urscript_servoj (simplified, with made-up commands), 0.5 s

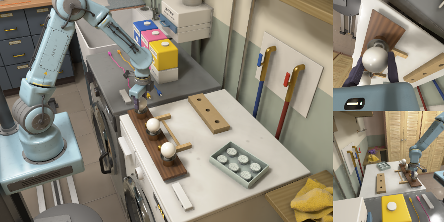R joints -19 26 -20 119 3 44 29, 488 27 106, 0 0 -100, 77 63 0, 52. Torso joints 522. Base. Camera 134 -1005 883, 32 72 -61, 91 -41 0
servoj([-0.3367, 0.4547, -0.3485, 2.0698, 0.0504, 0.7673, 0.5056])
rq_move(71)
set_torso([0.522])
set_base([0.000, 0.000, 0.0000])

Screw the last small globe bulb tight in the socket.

servoj([-0.5184, 0.5289, -0.6744, 2.0590, 0.2643, 0.8432, 1.3381])
rq_move(87)
set_base([0.000, 0.000, -0.0002])
